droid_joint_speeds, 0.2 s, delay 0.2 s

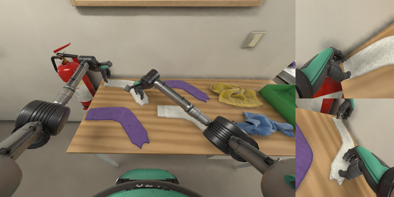R joints 50 11 -52 87 26 -72 22, 550 51 862, 1 -1 -100, 87 50 0, 40, tips 15 19 124, 21 75 125, 4 75 125, -12 75 122, -28 78 109. L joints 61 20 -25 47 31 -60 1, 715 294 864, 0 0 -100, -100 3 0, 41, tips 15 -19 124, 21 -75 125, 4 -75 125, -12 -75 122, -28 -77 109. Torso joints 266. Base. Head 0 43. Camera 126 0 1316, 66 0 -75, 0 -100 0

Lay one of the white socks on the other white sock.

[0.00, 0.00, 0.00, 0.00, 0.00, 0.01, -0.01, 0.58, 0.000, 0.000, 0.000, 0.000, 0.000, 0.000, 0.000, 0.000, 0.000, 0.000, 0.000, 0.000, 0.000, 0.000, 0.000, 0.02, -0.02, 0.00, -0.03, -0.01, 0.01, 0.00, 0.58, 0.000, 0.000, 0.000, 0.000, 0.000, 0.000, 0.000, 0.000, 0.000, 0.000, 0.000, 0.000, 0.000, 0.000, 0.000, 0.000, 0.000, 0.000, 0.00, 0.00, 0.00]
